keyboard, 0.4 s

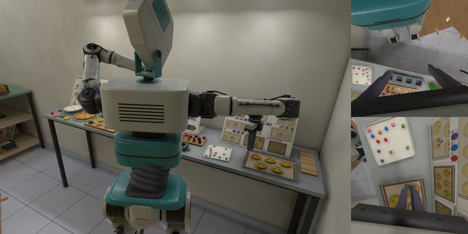R 439 621 1072, 0 100 0, 72 0 70, 11. L -123 444 1077, 0 100 0, -99 0 10, 128. Base. Camera 688, 0 38 93, 100 -1 0

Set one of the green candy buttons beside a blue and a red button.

R> d37 f8 s21 e7 x2
